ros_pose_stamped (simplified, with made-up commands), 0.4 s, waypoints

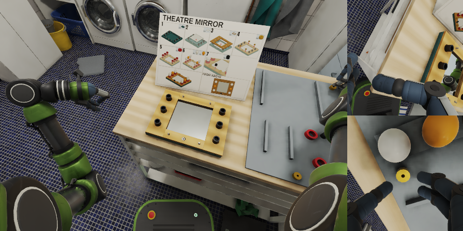R 640 -736 60, -2 1 -100, -84 54 3, 34, tips 0 -26 145, 12 25 147, -12 25 147. L 495 238 110, 36 -46 -81, 5 -86 51, 30, tips 0 -27 116, 12 -74 147, -12 -73 147. Base. Head 0 57. Camera 104 -1 616, 54 0 -84, 0 -100 0
right_pose: {position: {x: 0.6405, y: -0.7361, z: 0.0595}, orientation: {x: 0.481, y: -0.877, z: -0.011, w: 0.008}}
right_gripper: {position: 0.0344}
right_thumb: {thumb_x: 0.0000, thumb_y: -0.0264, thumb_z: 0.1454}
right_index: {index_x: 0.0115, index_y: 0.0251, index_z: 0.1466}
right_middle: {middle_x: -0.0115, middle_y: 0.0252, middle_z: 0.1466}
left_pose: {position: {x: 0.4955, y: 0.2378, z: 0.1104}, orientation: {x: 0.948, y: 0.074, z: 0.170, w: 0.258}}
left_gripper: {position: 0.0298}
left_thumb: {thumb_x: 0.0000, thumb_y: -0.0267, thumb_z: 0.1159}
left_index: {index_x: 0.0115, index_y: -0.0737, index_z: 0.1467}
left_middle: {middle_x: -0.0115, middle_y: -0.0735, middle_z: 0.1467}
base: {forward: 0.0000, left: 0.0000, turn_left: 0.000}
head: {pan: 0.001, tilt: 1.000}

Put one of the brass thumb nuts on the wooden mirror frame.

right_pose: {position: {x: 0.6431, y: -0.7406, z: 0.0257}, orientation: {x: 0.481, y: -0.877, z: -0.011, w: 0.008}}
right_gripper: {position: 0.0353}
right_thumb: {thumb_x: 0.0000, thumb_y: -0.0270, thumb_z: 0.1458}
right_index: {index_x: 0.0115, index_y: 0.0259, index_z: 0.1469}
right_middle: {middle_x: -0.0115, middle_y: 0.0251, middle_z: 0.1469}
left_pose: {position: {x: 0.4957, y: 0.2377, z: 0.1095}, orientation: {x: 0.948, y: 0.075, z: 0.170, w: 0.258}}
left_thumb: {thumb_x: 0.0000, thumb_y: -0.0269, thumb_z: 0.1157}
left_index: {index_x: 0.0115, index_y: -0.0738, index_z: 0.1466}
left_middle: {middle_x: -0.0115, middle_y: -0.0731, middle_z: 0.1466}
base: {forward: 0.0000, left: 0.0001, turn_left: 0.000}
